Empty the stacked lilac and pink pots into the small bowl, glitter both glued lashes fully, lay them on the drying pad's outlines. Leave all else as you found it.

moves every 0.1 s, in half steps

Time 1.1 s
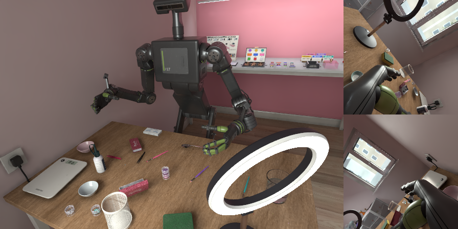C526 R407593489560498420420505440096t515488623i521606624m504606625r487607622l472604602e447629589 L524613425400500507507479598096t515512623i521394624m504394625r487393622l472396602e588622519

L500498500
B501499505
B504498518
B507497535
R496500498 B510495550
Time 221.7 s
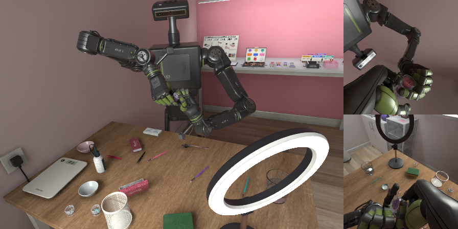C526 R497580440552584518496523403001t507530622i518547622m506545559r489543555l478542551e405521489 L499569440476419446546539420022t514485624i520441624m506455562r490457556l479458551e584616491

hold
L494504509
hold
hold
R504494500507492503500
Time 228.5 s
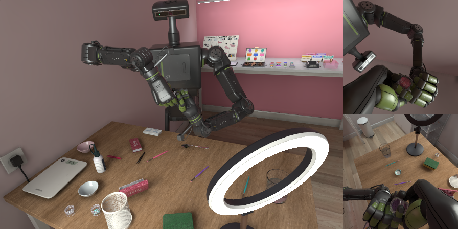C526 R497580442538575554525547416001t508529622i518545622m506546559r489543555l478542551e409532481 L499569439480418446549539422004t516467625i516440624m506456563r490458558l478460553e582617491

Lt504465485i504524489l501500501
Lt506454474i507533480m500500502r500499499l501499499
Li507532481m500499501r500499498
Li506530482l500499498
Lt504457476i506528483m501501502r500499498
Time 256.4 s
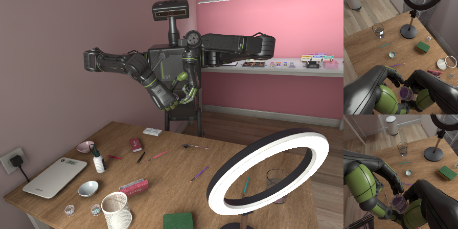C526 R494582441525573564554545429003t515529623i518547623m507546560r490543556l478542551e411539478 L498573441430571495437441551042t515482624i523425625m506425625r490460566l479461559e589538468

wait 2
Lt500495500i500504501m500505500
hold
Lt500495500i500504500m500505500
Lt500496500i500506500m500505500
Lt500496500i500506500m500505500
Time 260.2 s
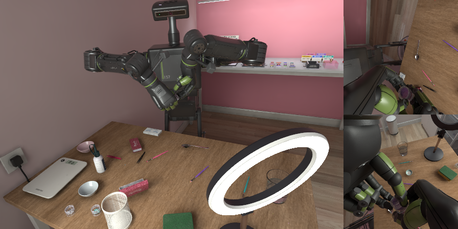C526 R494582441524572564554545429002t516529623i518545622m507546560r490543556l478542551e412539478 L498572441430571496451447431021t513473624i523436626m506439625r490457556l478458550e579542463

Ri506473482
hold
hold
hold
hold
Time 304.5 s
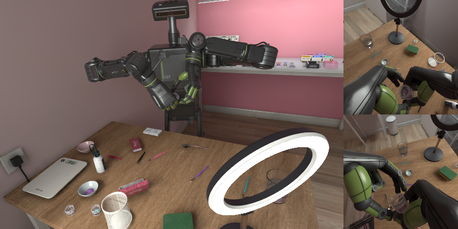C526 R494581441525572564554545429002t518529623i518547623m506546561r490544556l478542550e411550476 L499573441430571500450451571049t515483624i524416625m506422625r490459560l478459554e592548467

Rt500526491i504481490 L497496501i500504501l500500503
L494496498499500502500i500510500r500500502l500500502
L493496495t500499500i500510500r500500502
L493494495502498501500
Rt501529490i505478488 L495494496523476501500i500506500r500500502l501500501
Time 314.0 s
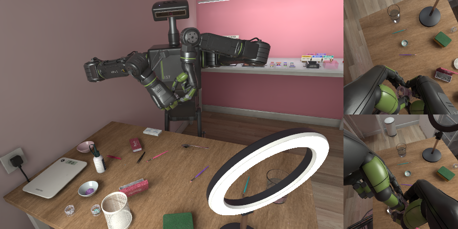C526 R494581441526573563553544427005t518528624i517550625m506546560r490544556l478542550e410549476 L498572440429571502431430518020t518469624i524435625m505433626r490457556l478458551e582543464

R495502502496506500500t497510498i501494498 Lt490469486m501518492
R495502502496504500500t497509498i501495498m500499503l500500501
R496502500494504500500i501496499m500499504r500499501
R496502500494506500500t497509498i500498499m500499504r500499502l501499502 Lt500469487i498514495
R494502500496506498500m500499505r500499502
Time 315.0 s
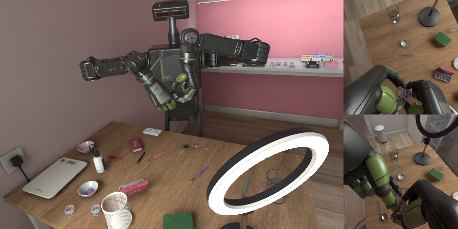C526 R493582440533580551544534417007t517525625i517550624m507545564r490542559l479541553e405549480 L497572440429571502431430519019t506469623i525440624m508430626r490457556l478458551e582543464

R496504500500500500500l500500501 Lt509469487m498522491
Rt498508498r500500501
Lt509468486m498522490
Ri501495498
Lt509468486i496512495
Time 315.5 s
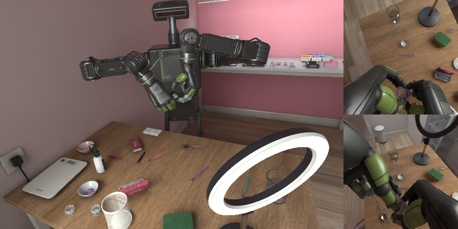C526 R493583440533580550544534417008t518525625i516552626m507545565r490542560l478541554e404549480 L497572440429571502431431519019t509469623i525440624m507431626r490457556l478458551e582543464

hold
Lt510468486i497513495
hold
hold
hold
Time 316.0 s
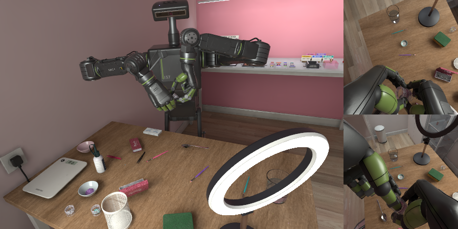C526 R493583440533580550544534417007t518526625i517551625m507545566r490542560l478541554e404549480 L497572440429571502431431519020t513470624i525439624m507431626r490457556l478458551e582543464

hold
hold
hold
Lt507467486
Rt498509499m500499502
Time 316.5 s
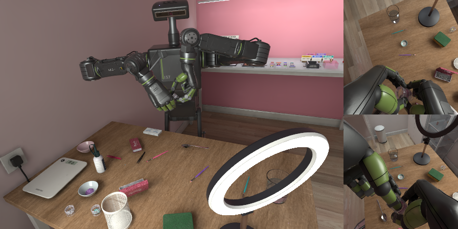C526 R493583440533580551544534417007t518526625i517551625m507545566r490542560l478541554e404549480 L497572440429571502431431519020t513470624i525439624m507432626r490457556l478458551e582543464

Rt499519496i502487495
Rt501531489i505476487m500499501
Rt503539483i507468480m500500499r500500498l500500499
Rt502538484m500500499l500501498 Lt507467485i496515494
Ri506473483m500500499r500501497
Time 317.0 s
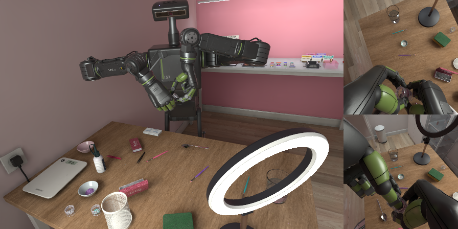C526 R493583440533580551544534417001t519530624i518546623m506546564r490542559l478541554e404549480 L497572440429571502431430519020t515470624i525438625m507432626r490457556l478458551e582543464

R499500502l500501498
Rm500499500r499501498
hold
hold
hold
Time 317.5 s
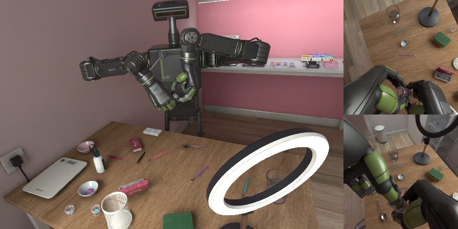C526 R493583440533580551544534417002t519529624i518546623m506546563r489543556l478542551e404549480 L498572440429571502431430519020t516470624i525438625m506432625r490457556l478458551e582543464

hold
hold
Lt503473489i497513495m499516493
Lt501489497i499505499m500506498
Lt500501500i500499500m500499500
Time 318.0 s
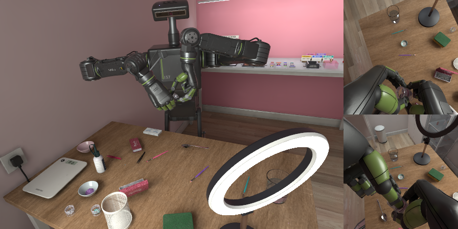C526 R493583440533580551544534417002t519529624i518546623m506546562r489543556l478542551e404549480 L498572440429571502431430519020t516470624i525437625m506432626r490457556l478458551e582543464

Lt500503500i500497500m501497500
Lt500505500i500496500m500496500
Rt500533486i505475485m500499500r500500499l500500499 Lt500512500i500489500m500490499r500502503l500501501
Rt500530489i505478488 Lt499510500i499488500r500502506l501503503
Rt500525492i504482491 Lt499506500i499491500m500497500r500501505l501502506
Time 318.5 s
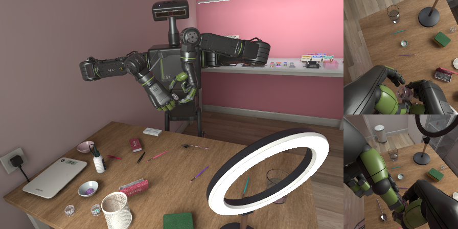C526 R493583440533580551544535417002t518530624i517547623m506546562r490543556l478542551e404549480 L498572440429571502431430519044t516482624i525424625m506421625r490459560l478460553e582543464

Li499498500m500502500r500500503l500501504
Rt500526491i504480490l501500500 Lr500500502l500500502
L501498503498500499500i500502500m500502500r500500502l500500502
L500498504487506499500t500499500r500500502
L501500507477514499500r500500502
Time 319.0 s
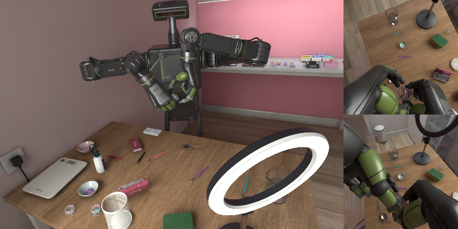C526 R493583440533580551544535417002t517530623i517548624m506546562r490543556l478542551e404549480 L498572440429571500431431523043t515482624i524425625m506424625r490459563l478460557e583543464

L501500507471518501500r500500502l500500502
L501500507471520501500r500500502
L501500507470520501500
L501500509470518501500r500501501l501501501
L501500507471518501500
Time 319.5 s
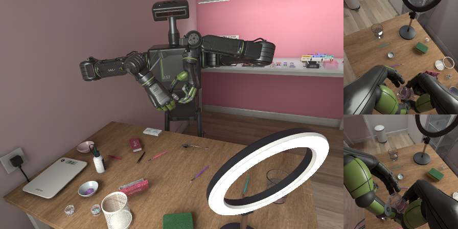C526 R493583440533580551544535417002t517530623i517548624m506546562r490543556l478542551e404549480 L498572441428569492439443555042t515482624i524425625m506425625r490460566l479461560e588544466

L501500507472518499500
L501498507483512500500
L500498504494504500500
L499498502
hold
hold
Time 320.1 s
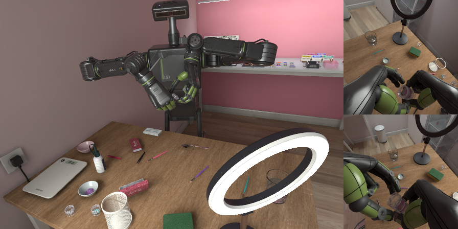C526 R493583440533580551544535417002t517530623i517548624m506546562r490543556l478542551e404549480 L498573442428569490443450565042t515482624i524425625m506425625r490460566l479461560e591545468

R499498502501500498500 L497500501
R501498503500500496500 L496502500499502497500
R501500503500500496500 L494502500498502495500
R499498502500500496500 L494502500496500494500
R499498502502500496500 L494502500498502495500
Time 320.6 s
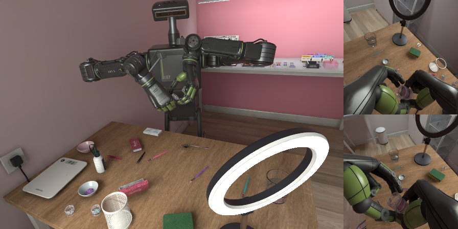C526 R493583440535579551545533417002t517530623i517548624m506546562r490543556l478542551e404550480 L497574441430570489442453566042t515482624i524425625m506425625r490460566l479461560e589544467

R501498503502500496500 L494502500498502495500
hold
L499500502
hold
hold
Lt500496500i500504500m500505500
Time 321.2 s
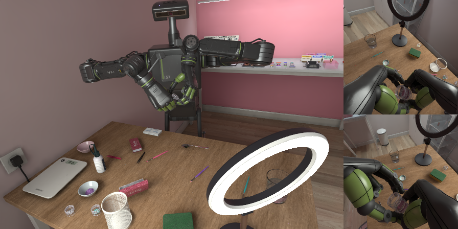C526 R493583440536578551546533417002t517530623i517548624m506546562r490543556l478542551e403551480 L497574441431572489442454567042t515482624i524425625m506425625r490460566l479461560e588544466

hold
Lt500496500i500504500m500505500
Lt500496500i500504500m500505500
Lt500496500i500505500m500505500
Lt500496500m500505500
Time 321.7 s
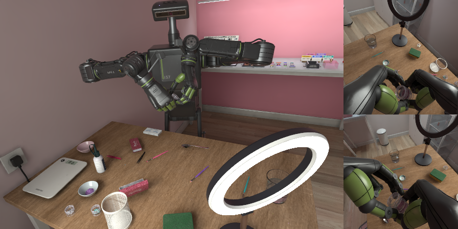C526 R493583440536578551546533417002t517530623i517548624m506546562r490543556l478542551e403551480 L497574441431572489442454567028t515475624i524431625m506433625r490460566l479461560e588544466

Lt500496500i500505500m500505500
Lt500496500i500505500m500501500
Lt500501500i500502500
Lt501489497i499504498m500506497r500500499l500500499
Lt502478493i498509497m500512495r500500497l500500497
Lt502475492i498511497m500513495l501500497
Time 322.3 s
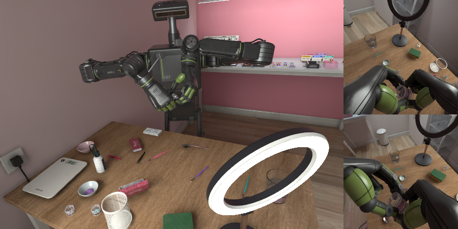C526 R493583440537578551546533417002t517530623i517548624m506546562r490543556l478542551e403551480 L497574441431572489442454567023t516473624i524434625m506435625r490460565l479461559e588544466

Li498511497r500500497
Lr500500497l501499497
hold
Lr500500497l500500498
Lr500500497l500500498
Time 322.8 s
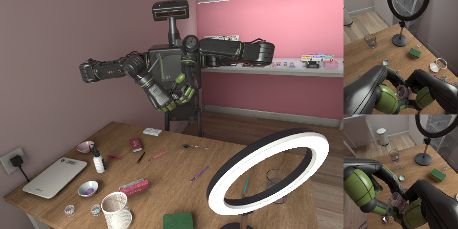C526 R493583440536578551546533418002t517530623i517548624m506546562r490543556l478542551e403551480 L497574441431572489442455567022t515472624i524435625m507435625r490460561l479460555e588544466

L501498503502498501500
L501498503520480504500
L499496502540458508500r500499498l500499498
L499496502551446508500t503475491i498512496m499514494
L499498502551446508500
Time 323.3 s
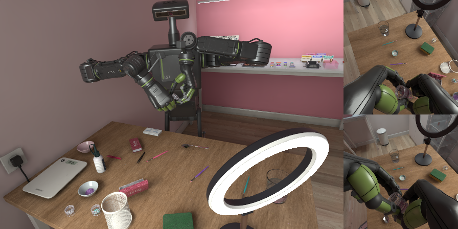C526 R493583440536578552546533418002t517530623i517548624m506546561r490543556l478542551e403551480 L497574441431572489430438536022t514472624i524435625m507435625r491459557l479460552e583543464

L499498502551446508500r499499499l500499499
R501498503499502497500 L501498503551446508500t505475491
L504498502550446510500t505477493i498510497m499513495r499498499
R501498503500500500500 L501498503552446510500
L501498503551446508500
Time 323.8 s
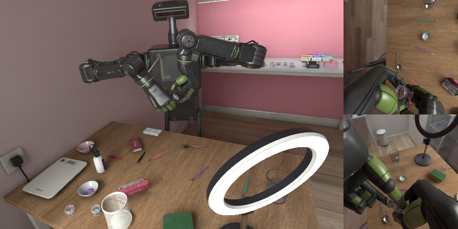C526 R493583440537577551546533417002t517530623i517548624m506546561r490543556l478542551e403551480 L497574441431572489434432467021t515472624i524435625m506435625r490458556l478459551e577545462

R499498502 L502498501548448509500
L502498501532468507500
Lt504475491i498512497
Rt501527491i504478488 L501498503500498500500t504472489i498513496m500515494
Rt502530488i505475485 Lt504469487i498515495m500516493
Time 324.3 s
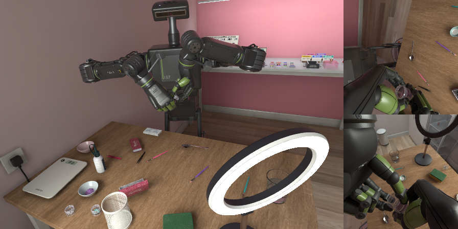C526 R493583440537577552546533417002t517530623i517548624m506546561r490543556l478542551e403551480 L497574441431572489449442437021t515472624i524435625m506436625r490458556l478459551e577548461

Rt501525491i504479489 Lt505467486i498516494m500517492
Rt501529490i504478488 L501498503500500500500
Rt502531488i505475486
Rt503535485i506472482
hold
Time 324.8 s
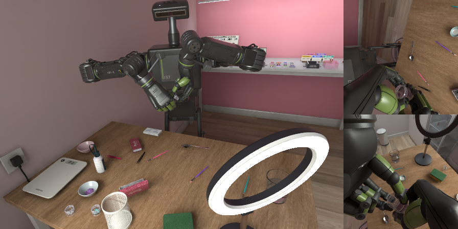C526 R493583440537578551546533417001t517530623i518547623m506546561r490543556l478542551e403551480 L497574441431572489449442437021t515472624i525436625m507436625r490458556l478459551e577548461

hold
Ri506473484
hold
hold
Rt502529489i505476487
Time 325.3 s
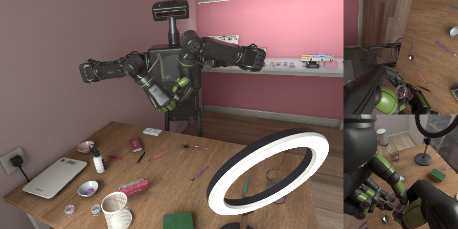C526 R493583440537578551546533417001t517530623i517548623m506546561r490543556l478542551e403551480 L497574441431572489449442437021t515472624i525436625m507436625r490458556l478459551e577548461

Rt501528490i504477488
Ri505477487
Rt501527491i504478488
Rt502530488i505475485
Rt502533486i506473483
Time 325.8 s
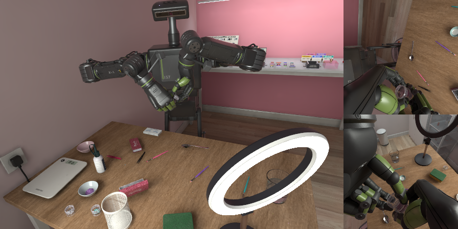C526 R493583440537578551546533417002t517530623i518547623m506546561r490543556l478542551e403551480 L497574441431572489449442437021t515472624i525436625m507436625r490458556l478459551e577548461

Rt503535485i506472482
Ri506473484
Rt502534486
hold
hold
hold
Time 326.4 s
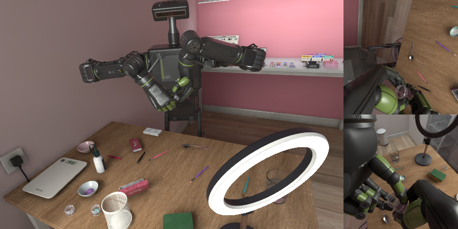C526 R493583440537578551546533417001t517530623i517547623m506546561r490543556l478542551e403551480 L497574441431572489449442437021t515472624i525436625m507436625r490458556l478459551e577548461

hold
hold
L502498501506492500500
L502498501526472504500
L501498503545454507500
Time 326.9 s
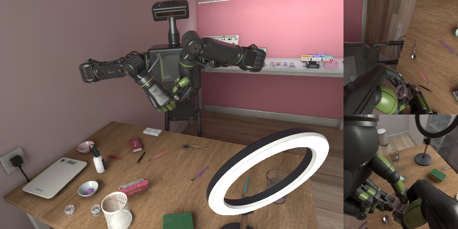C526 R493583440537578551546533417001t517530623i517548623m506546561r490543556l478542551e403551480 L496574441431572489456447428021t515472624i525436625m507436625r490458556l478459551e577549461

R501498503t502531488i506474485 L502498501550446510500t506467486
Rt502534486i506472483 L502498501551444508500
Rt502530488i505476486 L501498503551446508500
Rt501526491i504480489 L501500503552444510500
Rt501525492i504481490 L502500501552444510500
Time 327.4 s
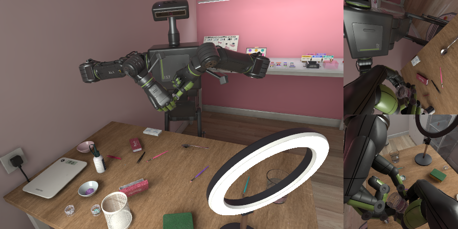C526 R493583440537578551546533417001t517530623i518547623m506546561r490543556l478542551e403551480 L497574441432572489498483401021t516471624i525436625m507436625r490458556l478459551e583556463

L502498501553446508500
Rt501526491i504480489 L501498503553446508500
Rt501525491i504480490 L501500503550446510500
L501500503550444510500
L501498503545452507500
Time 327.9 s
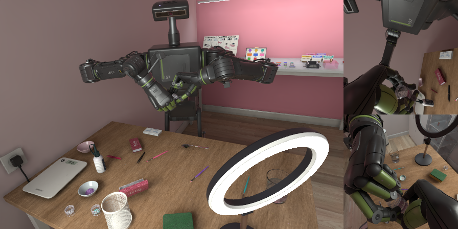C526 R493583440537577551546533417002t517530623i517548624m506546561r490543556l478542551e403551480 L497574441431572489550536421021t516471624i525435625m507436625r490458556l478459551e595564469

Rt501525492 L499498502526472504500
hold
Lt504468487l500499500
R497498501 Lt503476491i497512496m499513495r500499499
Lt503479493i497511497m499512496
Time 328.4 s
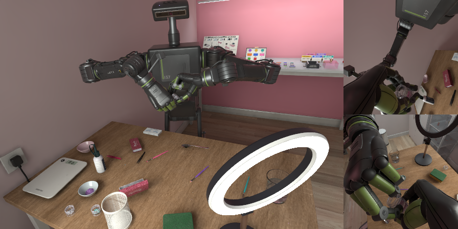C526 R493583440537577551546533417002t516530623i517548624m506546561r490543556l478542551e403551480 L497574440431572489558546433021t517471624i525435625m507436625r490457556l478458551e599565471

Lt501489497i499505499m500506498
Lt499500500i501500500m501500500r500501500l500501500
Lt500502500i501498500m501498500
Lt500504500i500496500m500496500
Lt500510500i500490500m500490500r500501502l501500501
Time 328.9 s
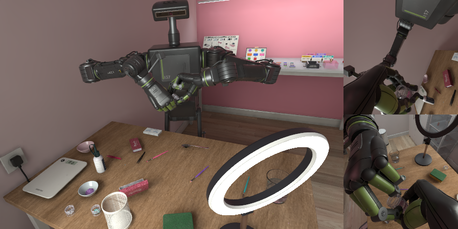C526 R493583440537577551546533417002t516530623i517548624m506546561r490543556l478542551e403551480 L497574440431572489558546433027t517474624i525432625m507433626r490458556l478459551e599565471

Lt499509500i499491500m499489499r500501506l501501503
Lt498506500i499495500m500493499r500501505l501503504
Lt499501500m500499500l501502506
Li499501500r500502503l500500504
Lr500502503l501500503
